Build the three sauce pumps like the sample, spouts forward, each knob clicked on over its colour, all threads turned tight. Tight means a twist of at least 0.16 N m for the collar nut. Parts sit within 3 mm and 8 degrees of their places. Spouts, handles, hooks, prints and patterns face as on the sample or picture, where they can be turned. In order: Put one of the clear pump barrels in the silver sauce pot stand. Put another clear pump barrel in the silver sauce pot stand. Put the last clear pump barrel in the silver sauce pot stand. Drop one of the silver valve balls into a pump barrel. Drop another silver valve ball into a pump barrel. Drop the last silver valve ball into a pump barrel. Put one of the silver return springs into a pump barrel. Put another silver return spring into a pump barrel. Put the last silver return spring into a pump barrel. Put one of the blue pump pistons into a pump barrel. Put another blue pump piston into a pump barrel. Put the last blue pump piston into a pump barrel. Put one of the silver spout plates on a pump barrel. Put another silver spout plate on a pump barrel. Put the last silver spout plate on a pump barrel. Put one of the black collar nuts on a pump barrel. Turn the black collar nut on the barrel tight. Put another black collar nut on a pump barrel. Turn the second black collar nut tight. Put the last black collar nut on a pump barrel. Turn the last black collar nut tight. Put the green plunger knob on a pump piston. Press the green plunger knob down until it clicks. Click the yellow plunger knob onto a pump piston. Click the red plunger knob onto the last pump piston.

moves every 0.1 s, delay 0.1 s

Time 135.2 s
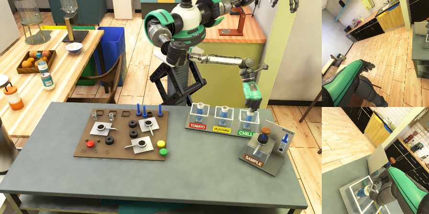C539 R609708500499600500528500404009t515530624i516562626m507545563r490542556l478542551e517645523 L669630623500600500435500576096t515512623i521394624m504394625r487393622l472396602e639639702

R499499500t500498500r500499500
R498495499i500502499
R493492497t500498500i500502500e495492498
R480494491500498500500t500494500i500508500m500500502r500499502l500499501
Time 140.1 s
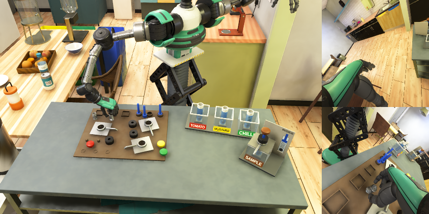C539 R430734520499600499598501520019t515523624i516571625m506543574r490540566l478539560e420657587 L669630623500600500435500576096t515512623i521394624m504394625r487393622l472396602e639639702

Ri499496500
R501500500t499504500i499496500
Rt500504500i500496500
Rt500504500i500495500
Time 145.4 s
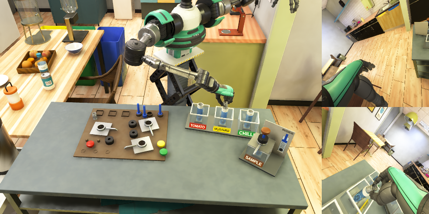C539 R577705507519598503596480520008t515531624i516563625m506545563r490542556l478541551e468644523 L669630623500600500435500576096t515512623i521394624m504394625r487393622l472396602e639639702

R502503500499500506500
R504503501498500509500
R505504501498500511500e519487495
R505504501498500511500
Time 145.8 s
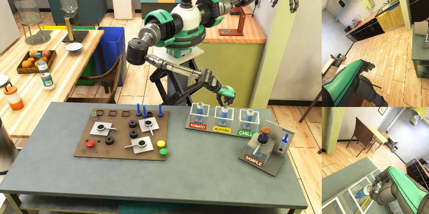C539 R578707507510599501597490520008t515531624i516563625m506545563r490542556l478541551e471643522 L669630623500600500435500576096t515512623i521394624m504394625r487393622l472396602e639639702

R504504500498500509500
R503503501498500505500t503513496r500501500
R501501500499500502500
hold
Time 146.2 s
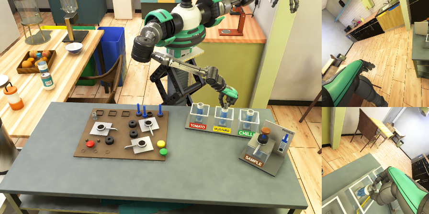C539 R579708507500600498598501520008t516531624i516563625m506545563r490542556l478541551e477639521 L669630623500600500435500576096t515512623i521394624m504394625r487393622l472396602e639639702

hold
Rt501511497i501490497
R500500500t500504499i500496499
Rt500499500i500501500
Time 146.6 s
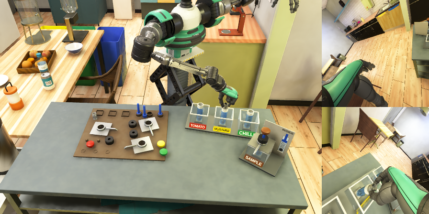C539 R579708507499600498598501520008t517531624i515563625m506545563r490543556l478541551e478639521 L669630623500600500435500576096t515512623i521394624m504394625r487393622l472396602e639639702

R499499500
R497494500t500498500i501501500
R493490499t500498500i500502500
R479491496t500495500i500505500m500500501r500499501l500500501
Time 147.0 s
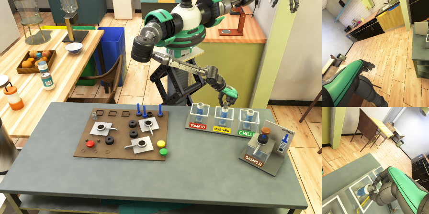C539 R578707507500600498598501520012t517528624i516565625m506545563r490543556l478541551e477639521 L669630623500600500435500576096t515512623i521394624m504394625r487393622l472396602e639639702

R462497494t499489500i499511500m500499505r500499502l500500503
R447501492501499500500m500498507r500498506l500499503
R440503492t499493500m500499507r500499504l501498505
R437505493m500500506l500499503
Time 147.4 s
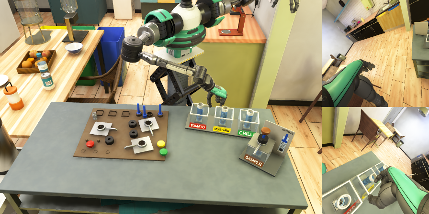C539 R562706504500600498598501521026t516519624i515575625m506543569r490541560l478541554e465640525 L669630623500600500435500576096t515512623i521394624m504394625r487393622l472396602e639639702

R437506494500499500500i500501500r500500502l500500503
R437507496500498501500l500500502
R437507497m500500501r500500502
R437508498r500500502e466514535
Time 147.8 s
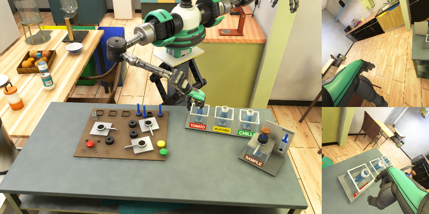C539 R537708502500600498598501522028t515517624i515577625m506543573r490541563l478540558e446646536 L669630623500600500435500576096t515512623i521394624m504394625r487393622l472396602e639639702

R437508498501499500500r500500502l501500501e469516537
R437508500r500500502e473517537
R437507501500498500500
R436509503l500499501
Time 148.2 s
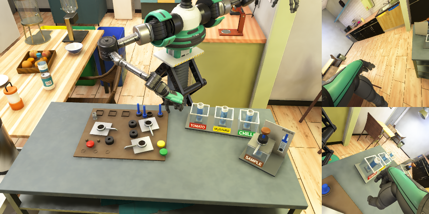C539 R511711501500600498597500523028t515517624i515577625m506543574r490541565l479540559e432652551 L669630623500600499435501576096t515512623i521394624m504394625r487393622l472396602e639639702

R436509504
R437508505501499501500
R437509506e490510530
R437509507
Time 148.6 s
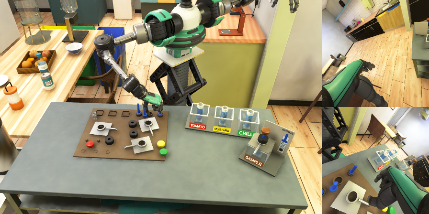C539 R486715503500600498597500524028t515517624i515577625m506543574r490541566l479539560e425656566 L669630623500600500435500576096t515512623i521394624m504394625r487393622l472396602e639639702

R437509509500499501500
R437508510500498501500
R437508511
R437508513
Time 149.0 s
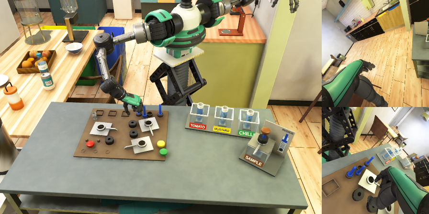C539 R460719507500600498597500526028t515517624i515577625m506543574r490541566l479539560e422659577 L669630623500600500435500576096t515512623i521394624m504394625r487393622l472396602e639639702

R438508514501499501500e498501514
R438508515e499502510
R439509516500498500500
R439509518
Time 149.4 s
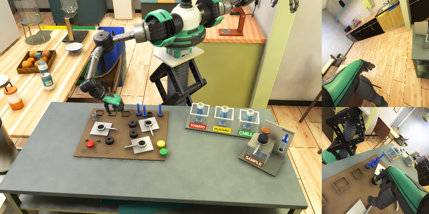C539 R435722513500600498596500527028t515517624i515577625m506543574r490541566l479539560e421659583 L669630623500600500435500576096t515512623i521394624m504394625r487393622l472396602e639639702

R440509519
R445508518
R454508516
R470508510
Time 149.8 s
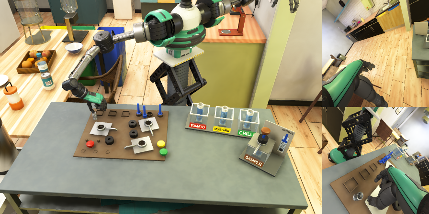C539 R412726520501600498596499528028t515517624i515577625m506543574r490541566l479539560e421659584 L669630623500600500435500576096t515512623i521394624m504394625r487393622l472396602e639639702

R485508504
R495506501
hold
R500501500
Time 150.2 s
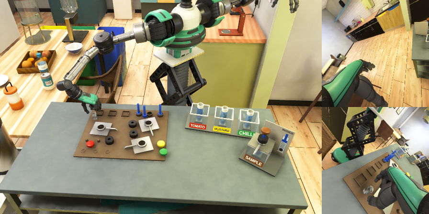C539 R406728522501600498596500528028t515517624i515577625m506543574r490541566l479539560e421660582 L669630623500600500435500576096t515512623i521394624m504394625r487393622l472396602e639639702

hold
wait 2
R500504500501499501500t500505500i500495500
R501509500
R501512500i500495500
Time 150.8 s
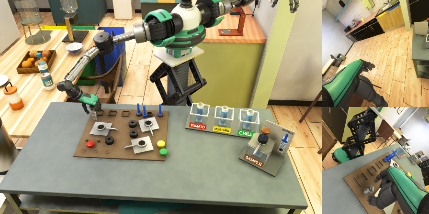C539 R406730522500600499596500529025t515519624i515574625m506543574r490541566l479539560e421660581 L669630623500600500435500576096t515512623i521394624m504394625r487393622l472396602e639639702

R501512500t500504500i500495500
R500509500i500495500
R500506500t500503500i500495500
Rt500504500i500495500
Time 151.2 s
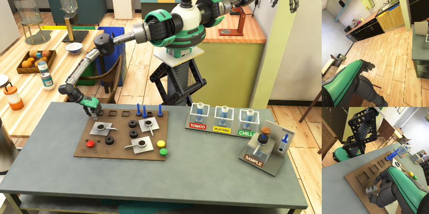C539 R406734522500600499596500529018t515523624i515569625m506543574r490541566l479539560e422661580 L669630623500600500435500576096t515512623i521394624m504394625r487393622l472396602e639639702

Ri500495500
Rt499504500i500495500
Rt499504500i500494500
Rt500504500i501494500
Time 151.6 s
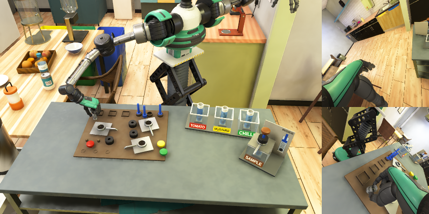C539 R406735522500600499596501529011t515527624i515563626m506543574r490541566l479539560e422662580 L669630623500600500435500576096t515512623i521394624m504394625r487393622l472396602e639639702

Rt501502500i501496499
Rt501508498i501492497m500500498r500500499l500501498
Rt502514496i502488495m500500497r500500497l501500497
Rt501515495i502487495m500500497l501501497
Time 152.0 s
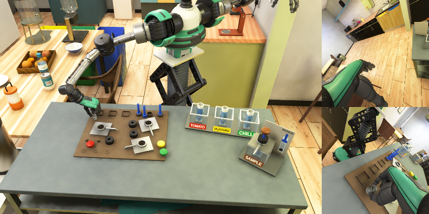C539 R406735522500600499596501529009t515528625i516561625m506543573r490541565l478539559e422662580 L669630623500600500435500576096t515512623i521394624m504394625r487393622l472396602e639639702

Rt501516496i502486496m500500497r500500497l501501497
Rt501515496m500500497r500500497
Rm500500497l500500498
Ri503485495m500500497r500500497l500500498
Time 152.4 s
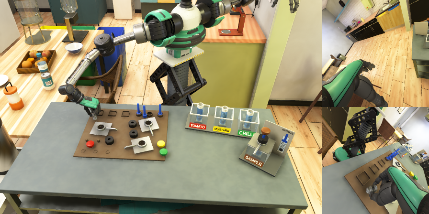C539 R406735522500600499596501529008t515529624i515561626m506544570r490541562l479540555e422662580 L669630623500600500435500576096t515512623i521394624m504394625r487393622l472396602e639639702

R500499500
R500493500m500500497r500501497l500501498
R502484499
R513473497t502514496m500500497l500501498
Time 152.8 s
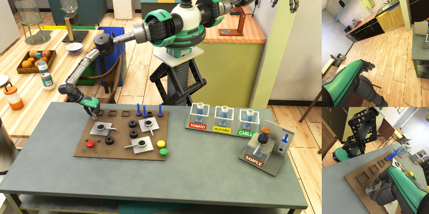C539 R406733522500600499596501529008t515529624i517561626m507544566r490541558l479541553e422661580 L669630623500600500435500576096t515512623i521394624m504394625r487393622l472396602e639639702

R526466495500500499500m500501498r499501498
R541467493501500498500
R551472491501500497500
R557479490501500497500
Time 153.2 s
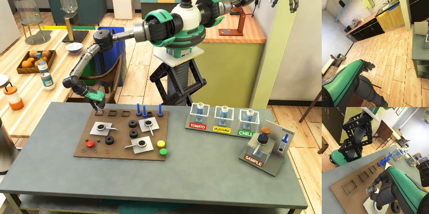C539 R419720520501600499596499529009t515529624i517561626m507545563r490542556l478541551e420658585 L669630624500600500435500576096t515512623i521394624m504394625r487393622l472396602e639639702

R560484490501500497500
R561487491501501496500
R562489492501501496500t503514496m500501499r500501500
R562490492500500496500e502507493
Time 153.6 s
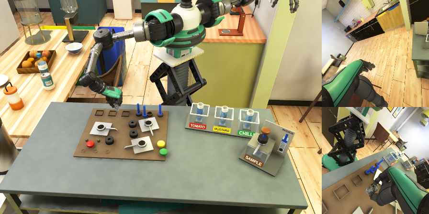C539 R443714516504600501596496529009t515529624i517561626m507545563r490542556l478541551e420657587 L669630623500600500435500576096t515512623i521394624m504394625r487393622l472396602e639639702

R563490493500500496500 Le501501499
R563489493
R562491495501500497500
R563489495501500496500
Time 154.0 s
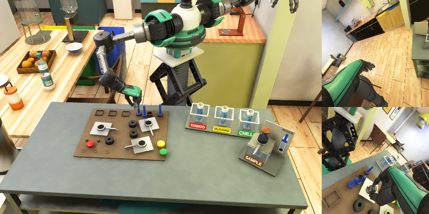C539 R468710514507600501595493529009t516529624i517561626m507546562r490543556l478541551e421659583 L669630623500600500435500576096t515512623i521394624m504394625r487393622l472396602e639639702

R563490496501500496500
R562490497501501496500
R562490498
R562490498500500497500
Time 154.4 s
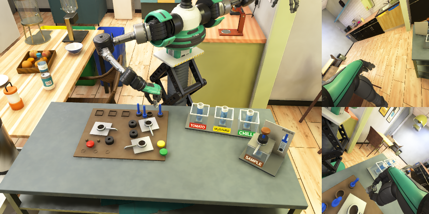C539 R493706513512599503595488528009t516529624i517561626m507546562r490543556l478541551e423658573 L669630623500600500435500576096t515512623i521394624m504394625r487393622l472396602e639639702

R563490499500500496500
R563491500
R562491501500501497500
R562492501500500497500
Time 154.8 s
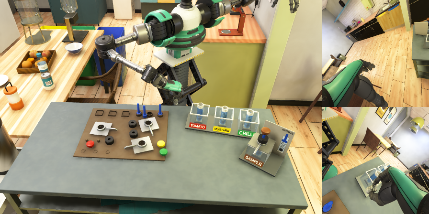C539 R519702513515599504595485529009t516529624i517561626m507546562r490543556l478541551e427654559 L669630623500600500435500576096t515512623i521394624m504394625r487393622l472396602e639639702

R561493501501500496500
R555497502
R545501502
R528506501
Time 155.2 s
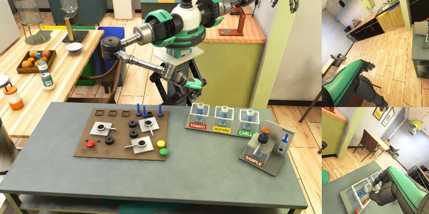C539 R542700514518598505594481529009t516529624i517561626m507546562r490543556l478541551e438649544 L669630623500600500435500576096t515512623i521394624m504394625r487393622l472396602e639639702

R513509500t503515496i501486495
R503509499
R500505499
hold
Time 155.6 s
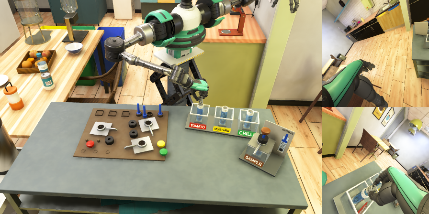C539 R548702515519598505594481529009t517529624i515561626m507546562r490543556l478541551e443647538 L669630623500600500435500576096t515512623i521394624m504394625r487393622l472396602e639639702

hold
hold
hold
hold
R501499499
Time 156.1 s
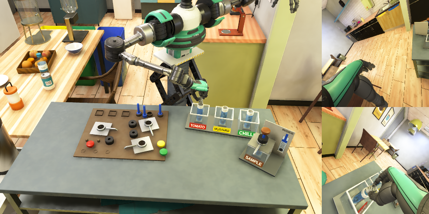C539 R548703514519598505594481529009t517529624i515561626m507546562r490543556l478541551e443647538 L669630623500600500435500576096t515512623i521394624m504394625r487393622l472396602e639639702

Rt500515496
R501501499
R500503499
R499504500
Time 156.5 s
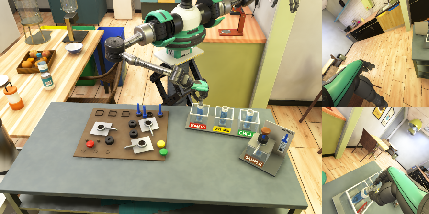C539 R548703514519598505594481528009t516529624i515561626m507546562r490543556l478541551e443647538 L669630623500600500435500576096t515512623i521394624m504394625r487393622l472396602e639639702

R498504500
R498503500499500502500
R500503500498500505500
R503503501497500508500
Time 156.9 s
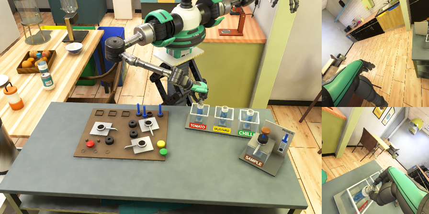C539 R547705514517598504594482529009t516529624i515561626m507546562r490543556l478541551e443647538 L669630623500600500435500576096t515512623i521394624m504394625r487393622l472396602e639639702

R505504501497501510500
R505504501497501510500
R505504502498500509500
R504504501498500507500e511494491
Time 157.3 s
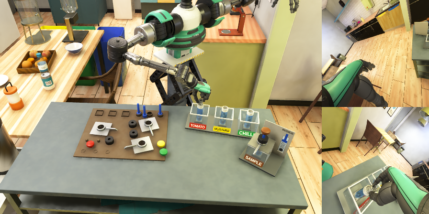C539 R549706514504600500596496528009t516529624i515561626m507546562r490543556l478541551e447646535 L669630623500600500435500576096t515512623i521394624m504394625r487393622l472396602e639639702

Re506494494
R500500500499500501500
hold
hold
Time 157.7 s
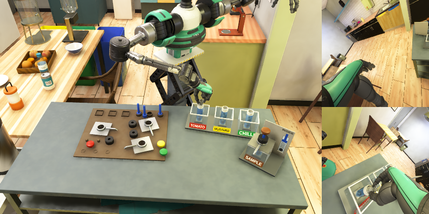C539 R549707514499600498596501528009t516529624i515561626m507546562r490543556l478541551e450644533 L669630623500600500435500576096t515512623i521394624m504394625r487393622l472396602e639639702

R500501501t500509498i502490497
Rt500502499i500498499
Rt500499500i500501500
R499498500t500499500i499501500
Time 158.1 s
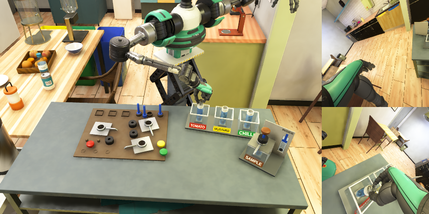C539 R549708514499600498596501528011t516528624i515562626m507546562r490543556l478541551e449644533 L669630623500600500435500576096t515512623i521394624m504394625r487393622l472396602e639639702

R498491500t501498500i500502500
R495484501500499500500i500502500
R483483505500496500500t500494500i500508500m500500502r500499502l500499501
R468487509500494500500t499495500i500508500m500497504r500498504l501497503
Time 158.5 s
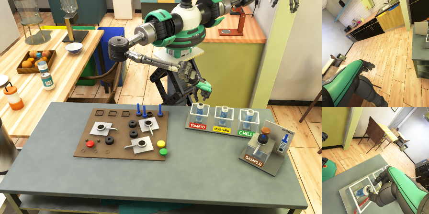C539 R548704515499600498596501529014t517526624i515564626m507546562r490543556l478541551e448644534 L669630623500600500435500576096t515512623i521394624m504394625r487393622l472396602e639639702

R454495512500491500500t499497500m500497506r500499503l501498505
R446502514501490500500t499500500m500498508r500499506
R442508516501489500500r500499505
R442512515501489501500m500501505r500499505l500500502e472522543
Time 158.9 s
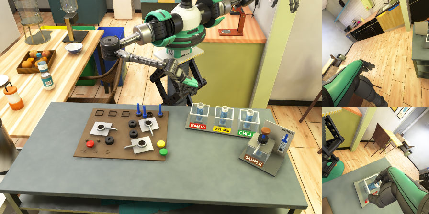C539 R529702520500600498591501540020t516522624i515571626m507542570r490541562l479539556e437649545 L669630623500600500435500576096t515512623i521394624m504394625r487393622l472396602e639639702

R443515515500488501500r500500502l500500502e477521543
R445517515500488501500r500500502
R449522513500490501500l500500502
R457526511501492501500
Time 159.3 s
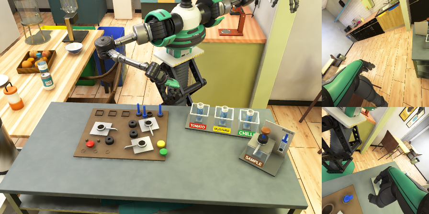C539 R506708525500600497584501554020t515522624i515572626m507543574r490540566l478539558e426657563 L669630623500600500435500576096t515512623i521394624m504394625r487393622l472396602e639639702

R473525507501494501500
R488520503
R498512500
R500506500
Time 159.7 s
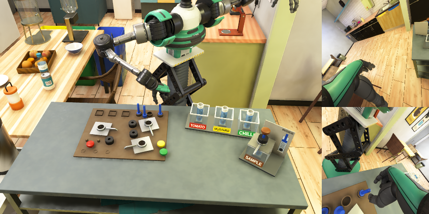C539 R497718528500600498580501560020t515522624i515572626m507543574r490540566l478539559e423658571 L669630623500600500435500576096t515512623i521394624m504394625r487393622l472396602e639639702

R500502500
hold
hold
hold
hold
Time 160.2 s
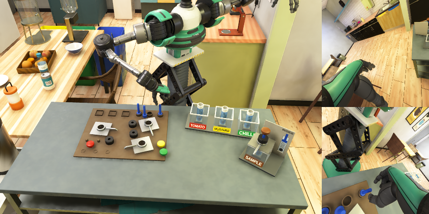C539 R497719528499600498580501560020t515522624i515572626m507543574r490540566l478539559e423658570 L669630623500600500435500576096t515512623i521394624m504394625r487393622l472396602e639639702

R499506499500500499500t500505500i500494500
R499512499500501499500
R499515500t500505500i500493500
R499515500t500504500i500493500e501502498
R499512500t499504500i500493500e502503497
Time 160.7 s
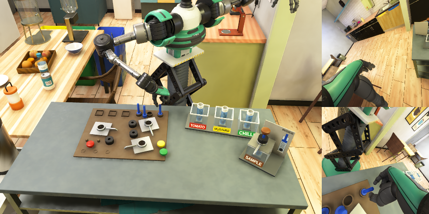C539 R496723527500600498581501559013t515527624i515566626m507543574r490540566l478539559e423658570 L669630623500600500435500576096t515512623i521394624m504394625r487393622l472396602e639639702

R500507499t500504500i501493500
R500502500t500504500i501493500
Rt500505500i501493500
Rt500505500i501493499
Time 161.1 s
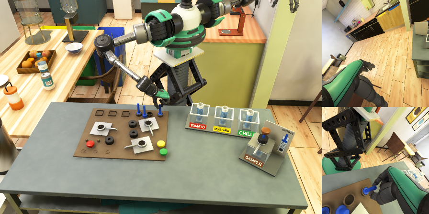C539 R496726527500600498581501559004t515531624i516558626m507543574r490540566l478539559e424658569 L669630623500600500435500576096t515512623i521394624m504394625r487393622l472396602e639639702

R500500500t500503499i501495498
Rt500507497i501491496m500500499r500500498l501500499
Rt501512496i502488495m500500497r500500497l501501497
hold
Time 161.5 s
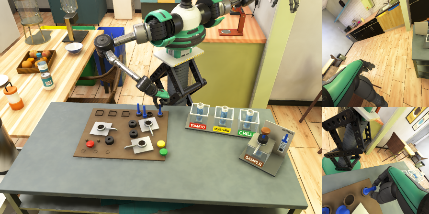C539 R496726527500600498581501559002t515532625i516555626m507543574r490540566l478539559e424658570 L669630623500600500435500576096t515512623i521394624m504394625r487393622l472396602e639639702

Rt502513496m500500497r500500497l501500497
R500495500m500500497r500500497l500500498
R500488500m500500497l500500498
R501476500t502511497m500500497r500500497l500500498
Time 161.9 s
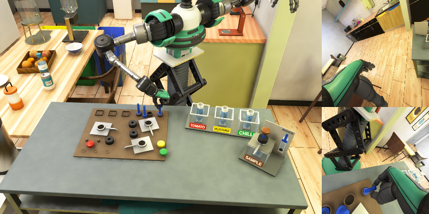C539 R496726527500600498581501559001t515533624i517555626m507544570r490540562l479540555e424658570 L669630623500600500435500576096t515512623i521394624m504394625r487393622l472396602e639639702

R503462499
R508450498m500500497r500501497l500501498e501501498
R515445496e503501490
R524447494t501512497m500500497r500501498l500501498e508498477
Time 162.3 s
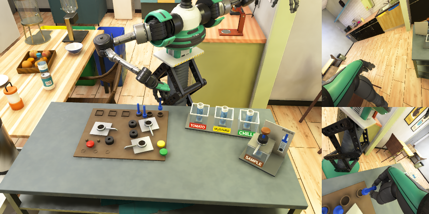C539 R497712527500600498581501559001t515533624i517555626m507544566r490540559l479540553e423658571 L669630623500600500435500576096t515512623i521394624m504394625r487393622l472396602e639639702

R535453491
R545462489501499501500
R552472487t502512496m500501499r500501499l500501499
R556482486
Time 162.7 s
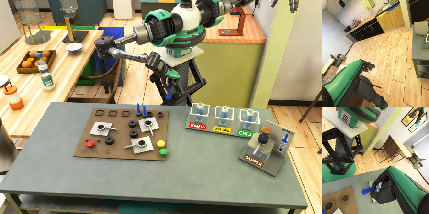C539 R510692524500600498580501559001t515533624i517555626m507544564r490541557l478541551e428655558 L669630624500600500435500576096t515512623i521394624m504394625r487393622l472396602e639639702

R558491486
R559498486499500500500r499501499
R559503486
R559505485
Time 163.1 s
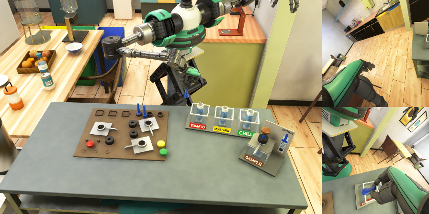C539 R534687519499600499580502560002t515533624i517555626m507545563r490542556l478542551e443645538 L669630623500600500435500576096t515512623i521394624m504394625r487393622l472396602e639639702

R559506485
R559507485499501500500e554485474
R559508485e556488478
R555507485e553491484
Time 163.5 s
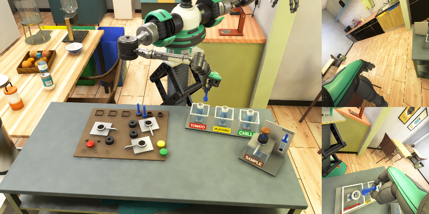C539 R558689513498600499580502560002t515533624i517555626m507545563r490542556l478542551e463638525 L669630623500600500435500576096t515512623i521394624m504394625r487393622l472396602e639639702

R548507487
R535507490
R520508494
R507508497
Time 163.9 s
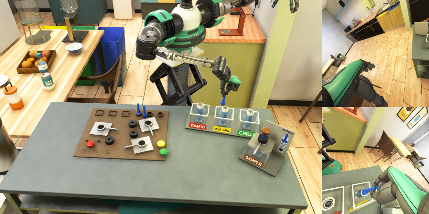C539 R578692509498600499580502560002t515533624i517555626m507545563r490542556l478542551e483636520 L669630623500600500435500576096t515512623i521394624m504394625r487393622l472396602e639639702

R501505498
R500502499
hold
hold
